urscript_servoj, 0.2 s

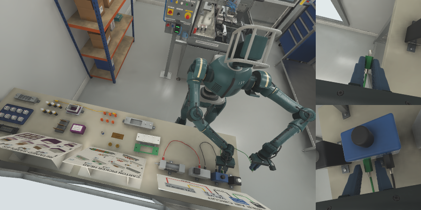R joints 74 -4 -95 55 58 -54 -106, 598 100 54, 45 21 -87, -1 -97 -25, 27. L joints 92 56 -115 99 64 -51 -125, 542 309 81, 42 3 -90, 0 -100 -3, 15. Torso joints 496. Base. Camera 814 -429 1099, -52 0 -85, -18 98 10
servoj([1.2898, -0.0619, -1.6646, 0.9653, 1.0194, -0.9476, -1.8572]) # right
rq_move(193) # right
servoj([1.6072, 0.9758, -2.0122, 1.7221, 1.1156, -0.8938, -2.1835]) # left
rq_move(221) # left
set_torso([0.496])
set_base([0.000, 0.000, 0.0000])

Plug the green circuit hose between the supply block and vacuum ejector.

servoj([1.3017, -0.0407, -1.6627, 1.0119, 1.0146, -0.9661, -1.8356]) # right
servoj([1.6023, 0.9567, -2.0069, 1.7221, 1.1157, -0.9019, -2.1658]) # left
rq_move(255) # left
